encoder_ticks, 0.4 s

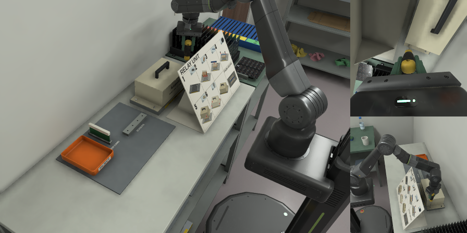R joints 18 51 60 0 69 -134, 627 -258 199, 0 1 -100, 91 42 0, 31. Torso joints 527. Base. Camera 74 901 934, 34 -66 -68, -87 -50 5
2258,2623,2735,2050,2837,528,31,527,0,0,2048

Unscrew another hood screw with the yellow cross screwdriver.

2257,2626,2730,2050,2838,1082,22,527,0,0,2048
